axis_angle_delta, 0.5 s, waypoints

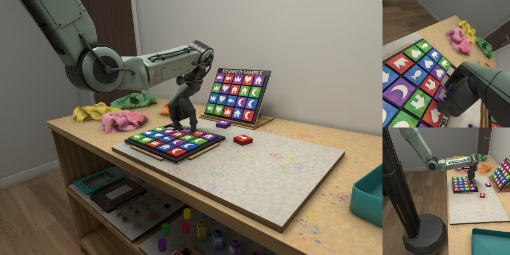R 581 65 53, 7 -20 -98, 0 98 -20, 29, tips 20 23 149, 19 90 150, 8 52 82, -14 49 74. Base. Camera -26 -542 348, 68 65 -33, 68 -73 -5

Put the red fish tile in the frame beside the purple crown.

position: 0.2 -0.3 1.7; gripper: 3.3; thumb: 0.0 -0.3 0.0; index: 0.0 0.2 0.0; middle: 0.0 0.0 0.7; ring: 0.0 -0.1 0.6
base: 0.0 0.0 0.0
